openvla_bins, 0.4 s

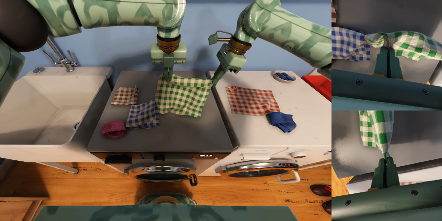R 205 -127 463, -21 60 77, 1 -79 62, 3. L 11 -135 445, 1 53 85, 100 0 -2, 3. Base. Head 0 52. Camera 1297, 0 -62 -78

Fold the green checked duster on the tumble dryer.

130 116 160 138 127 127 6 130 117 161 144 127 128 11 128 128 128 128 128
